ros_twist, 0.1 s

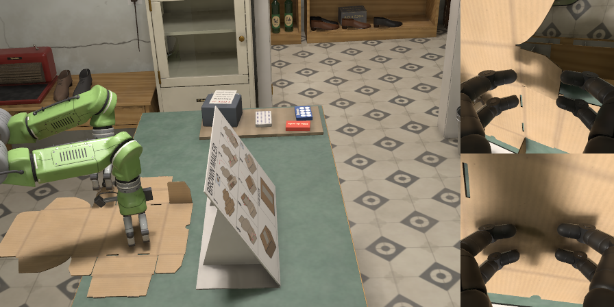R 562 -14 1, 1 1 -100, -24 97 1, 46, tips 19 -31 131, 18 31 130, -18 31 131, -18 -31 131. L 451 165 30, 0 -34 -94, 1 94 -34, 49, tips 18 34 131, 18 -31 130, -18 -31 130, -18 33 131. Base. Camera 897 -1301 949, -5 87 -49, 100 3 -6

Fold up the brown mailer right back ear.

right_twist: {linear: {x: 0.000, y: 0.000, z: 0.000}, angular: {x: 0.00, y: 0.00, z: 0.00}}
right_gripper: {position: 0.054}
right_thumb: {thumb_x: -0.011, thumb_y: -0.001, thumb_z: -0.001}
right_index: {index_x: 0.000, index_y: 0.000, index_z: 0.000}
right_middle: {middle_x: 0.000, middle_y: 0.000, middle_z: 0.000}
right_ring: {ring_x: 0.000, ring_y: 0.000, ring_z: 0.000}
left_twist: {linear: {x: -0.001, y: -0.043, z: 0.091}, angular: {x: -0.46, y: 0.07, z: 0.00}}
left_gripper: {position: 0.044}
left_thumb: {thumb_x: 0.000, thumb_y: -0.010, thumb_z: -0.001}
left_index: {index_x: 0.000, index_y: 0.000, index_z: 0.000}
left_middle: {middle_x: 0.000, middle_y: 0.000, middle_z: 0.000}
left_ring: {ring_x: 0.000, ring_y: 0.000, ring_z: 0.000}
cmd_vel: {linear: {x: 0.000, y: 0.000}, angular: {z: 0.00}}
